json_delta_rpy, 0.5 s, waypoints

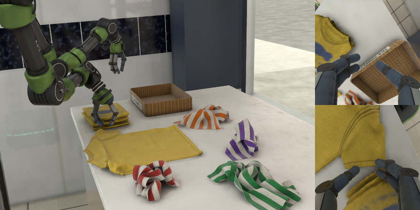R 379 163 51, 0 0 -100, -87 50 0, 30, tips 0 -24 145, 12 23 147, -12 23 146. L 517 468 210, 0 -1 -100, 71 70 0, 30, tips 0 24 145, 12 -23 147, -12 -22 147. Base. Camera 137 -1485 644, 27 91 -30, 95 -30 -5

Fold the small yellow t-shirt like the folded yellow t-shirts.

{"right": {"position": {"x": 1.6, "y": -1.8, "z": -35.2}, "rotation": {"roll": 0.2, "pitch": 0.5, "yaw": 0.0}, "thumb": {"thumb_x": 0.0, "thumb_y": -0.6, "thumb_z": -0.1}, "index": {"index_x": 0.0, "index_y": 0.6, "index_z": -0.2}, "middle": {"middle_x": 0.0, "middle_y": 0.5, "middle_z": 0.0}}, "left": {"position": {"x": 0.4, "y": -0.3, "z": 0.2}, "thumb": {"thumb_x": 0.0, "thumb_y": 0.3, "thumb_z": 0.1}, "index": {"index_x": 0.0, "index_y": -0.5, "index_z": 0.2}, "middle": {"middle_x": 0.0, "middle_y": -0.5, "middle_z": 0.3}}}
